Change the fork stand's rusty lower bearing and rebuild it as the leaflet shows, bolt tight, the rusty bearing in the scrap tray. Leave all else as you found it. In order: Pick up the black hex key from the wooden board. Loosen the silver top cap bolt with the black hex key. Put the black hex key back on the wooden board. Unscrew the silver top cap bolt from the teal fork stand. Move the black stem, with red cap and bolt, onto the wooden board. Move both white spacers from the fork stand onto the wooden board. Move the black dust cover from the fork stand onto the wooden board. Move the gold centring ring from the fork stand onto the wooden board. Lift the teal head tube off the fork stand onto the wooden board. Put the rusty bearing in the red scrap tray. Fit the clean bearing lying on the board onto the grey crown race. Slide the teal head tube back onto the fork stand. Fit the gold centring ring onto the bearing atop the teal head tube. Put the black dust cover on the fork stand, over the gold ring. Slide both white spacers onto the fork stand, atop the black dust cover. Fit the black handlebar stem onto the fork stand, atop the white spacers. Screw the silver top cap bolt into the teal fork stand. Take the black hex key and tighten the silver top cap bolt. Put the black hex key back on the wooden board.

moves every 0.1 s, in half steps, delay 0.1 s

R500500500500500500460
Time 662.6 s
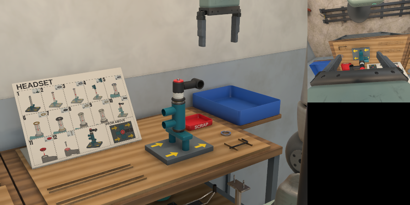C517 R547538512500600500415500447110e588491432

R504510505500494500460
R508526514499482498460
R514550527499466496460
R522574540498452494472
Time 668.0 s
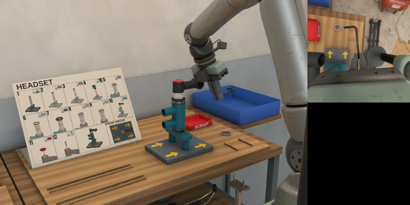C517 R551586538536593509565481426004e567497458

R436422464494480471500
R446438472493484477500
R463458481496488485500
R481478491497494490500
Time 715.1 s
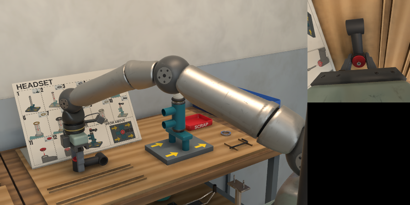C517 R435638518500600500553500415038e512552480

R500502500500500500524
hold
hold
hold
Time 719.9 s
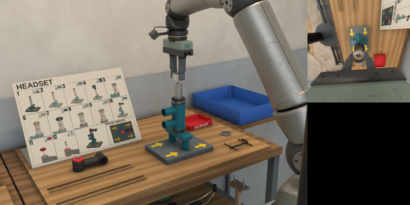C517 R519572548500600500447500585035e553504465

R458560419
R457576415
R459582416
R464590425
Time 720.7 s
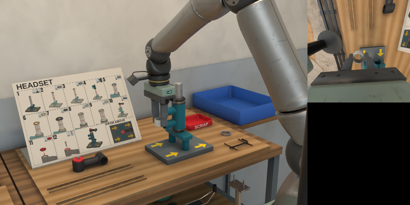C517 R503604517500600500447500585035e550502453

R496614493
R499598498
R502576501
R500550500
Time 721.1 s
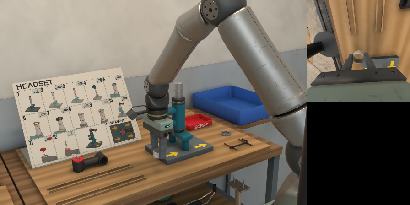C517 R501629514500600500447500585035e539509459

R500532500
R500522500
R500520500
R500514500
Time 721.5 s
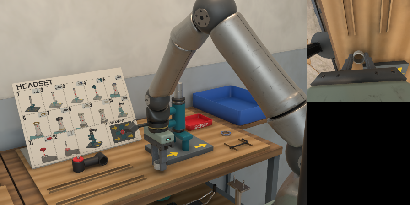C517 R502638515500600500447500585035e536513463

hold
hold
R500500500500500500527
hold
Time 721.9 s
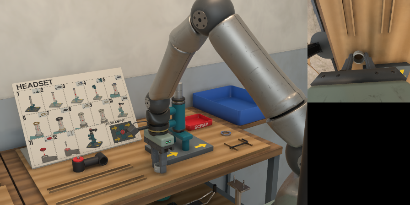C517 R501639515500600500447500585035e535514464

hold
hold
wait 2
R500480500
R500456500
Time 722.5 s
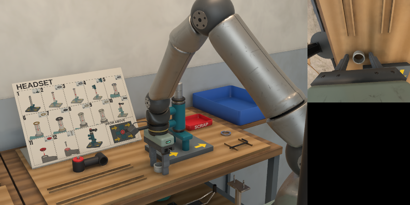C517 R502639514500600500447500585062e535514464

R501428502
R502408506
R508394514
R514392525
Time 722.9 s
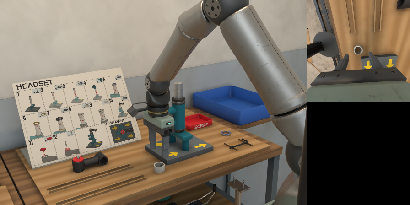C517 R502622515499600500447500585062e541508458

R519394538
R522398548
R527404557
R531410564
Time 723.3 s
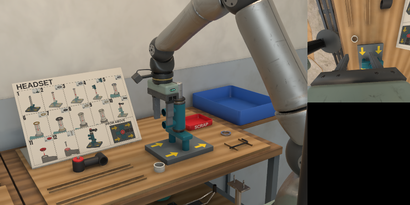C517 R506598524499600500447500585062e551502455

R533410565
R534412567
R535416569
R533430570
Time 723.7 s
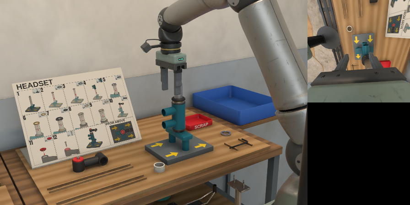C517 R514578539500600500447500585062e554502459

R527486559
R520546542
R511570524
R504566507e481510507
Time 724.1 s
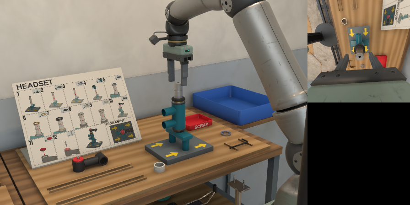C517 R520578550500600500447500585062e553505467

R500550500e484506503
R500534500
R500526500
R499522498
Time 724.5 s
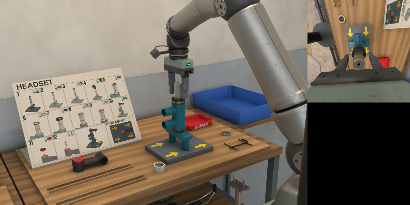C517 R520588551500600500447500585062e550507468

R498512501
R500504500
hold
hold
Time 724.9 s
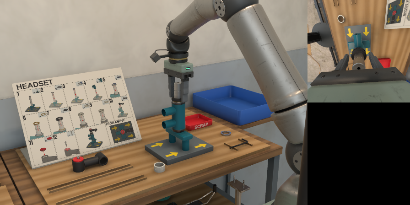C517 R520591550500600500447500585062e549508469

R500500500500500500474
hold
hold
hold
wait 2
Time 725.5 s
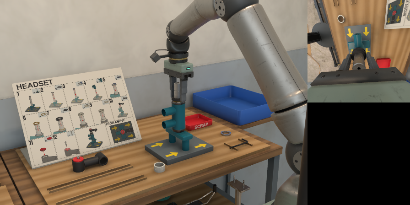C517 R520591550500600500447500585047e549507469

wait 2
R500472500
R500442500
R500416500
R494410500
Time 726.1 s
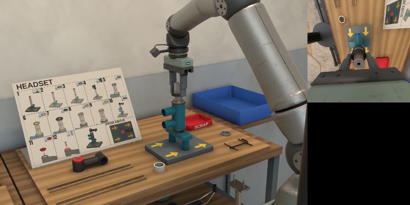C517 R520585550500600500447500585046e551506468

R469432501
R438470501
R411518501
R398552500
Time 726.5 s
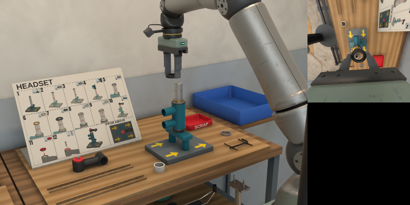C517 R513571551500600500447500585046e549507468

R396572501
R404580501
R419592500
R434604500
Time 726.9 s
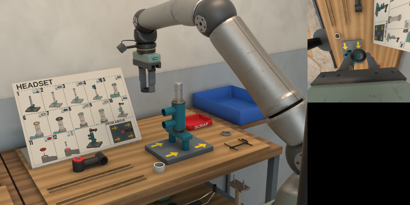C517 R491585550500600500447500585046e537518473

R456616500
R477622500
R492622500
R498620501
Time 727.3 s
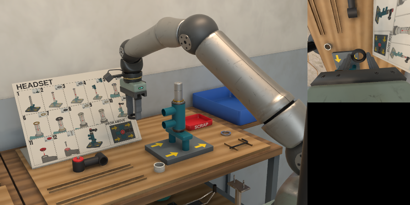C517 R480610551500600500447500585046e528528478

R502602499
R502578499
R502552499
R501534502
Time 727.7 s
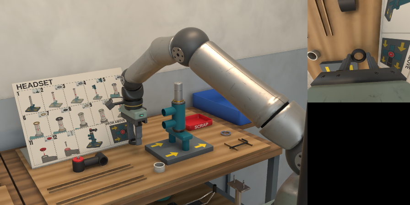C517 R480632551500600500447500585046e524536481

R500526500
R500522500
R500512500
R500504500
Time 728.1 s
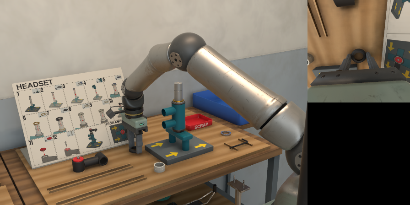C517 R480639551500600500447500585046e523539482

hold
hold
R500500500500500500515
hold
hold
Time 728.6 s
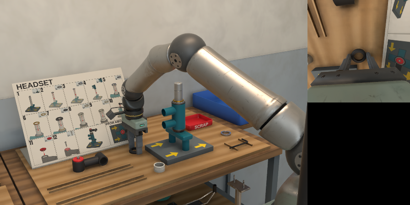C517 R480639551500600500447500585058e523539483

hold
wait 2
R499480498
R499456498
R500428500
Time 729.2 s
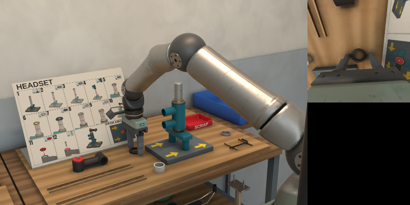C517 R480638551500600500447500585061e523538482

R502408501
R509392502
R519388501
R533390499
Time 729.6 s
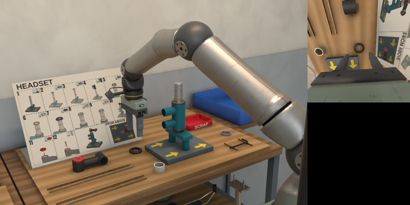C517 R481618551499600500447500585061e527530479

R546394499
R558402500
R569408501
R575412499
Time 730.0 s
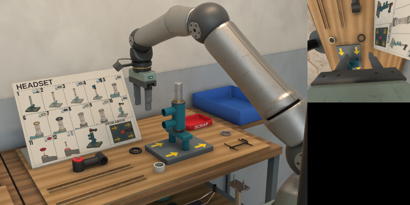C517 R491595551499600500447500585061e536518474

R579416500
R584420501
R583432499
R570488498
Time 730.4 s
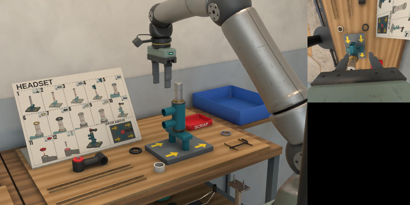C517 R508576551499600500447499585061e547509469

R550548500
R525572501
R508566500
R500550500
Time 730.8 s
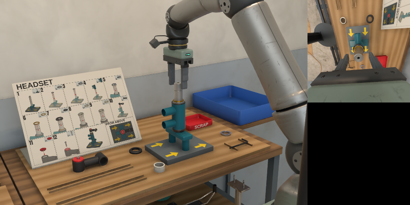C517 R520581551500600500447500585061e552506468

R498534501e486508502
R500526500
R500522500
R500512500
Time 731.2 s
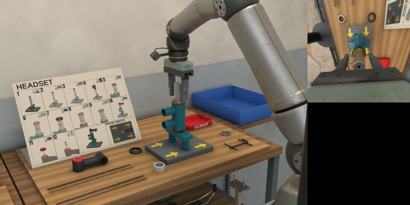C517 R520590550500600500447500585061e550508469

hold
hold
hold
R500500500500500500465
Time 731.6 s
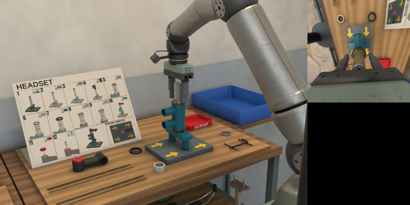C517 R520592550500600500447500585061e549508469

hold
hold
hold
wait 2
R500484500
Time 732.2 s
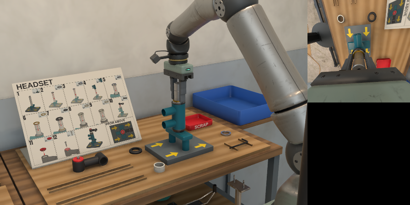C517 R520592550500600500447500585036e549508469

R500466500
R500448500
R500436500
R500430500
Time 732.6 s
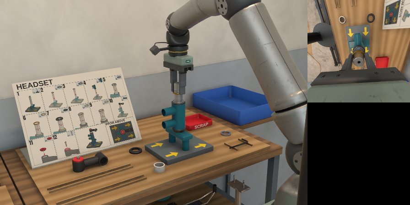C517 R519583550500600500447500585036e551507468

R496434499
R474454495
R449482488
R427524484
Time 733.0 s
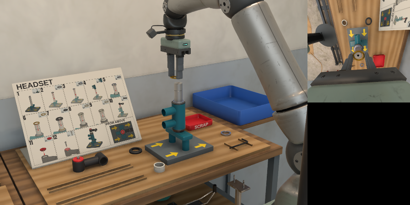C517 R516571550500600500447500585036e552506467

R413558481
R410576482
R413576481
R415576481
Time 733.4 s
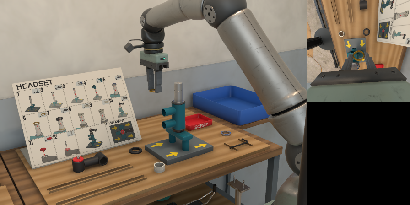C517 R497584546500600500447500585036e543511468

R415578481
R418580482
R420582483
R429590485
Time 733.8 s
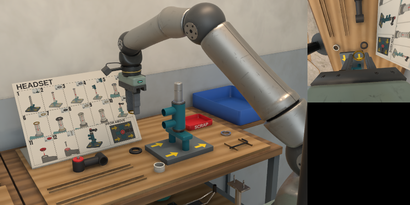C517 R478601541500600500447500585036e531520470

R442596488
R462602492
R482602497
R496586499
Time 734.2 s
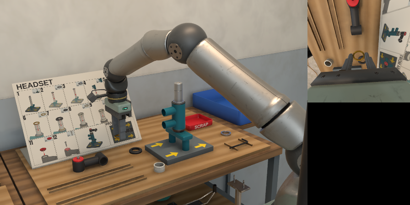C517 R467623539500600500447500585036e521531473

R500562500
R500542500
R500530500
R500522500
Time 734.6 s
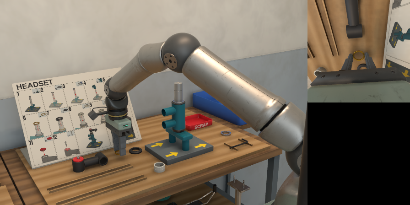C517 R467636539500600500447500585036e518538475

R500518500
R500512500
hold
hold
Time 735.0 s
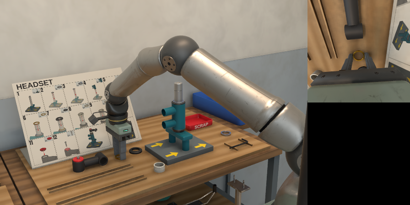C517 R467639539500600500447500585036e517539476

R500502500500500500525
hold
hold
hold
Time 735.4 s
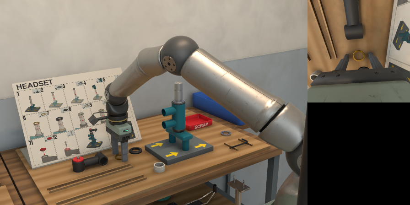C517 R467639539500600500447500585061e517539476

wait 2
R500476500
R500450500
R500420500
R501398502
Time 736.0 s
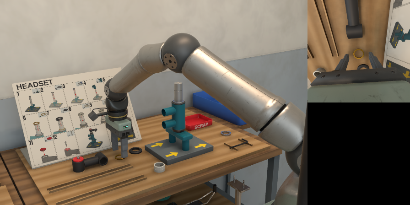C517 R467634539500600500447500585061e519537475

R509384502
R520382505
R546392509
R573408516
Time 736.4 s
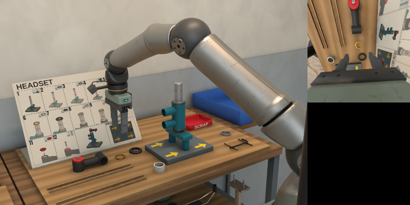C517 R469610540499600500447499585061e524527472

R595432520
R609454523
R618466526
R620470526
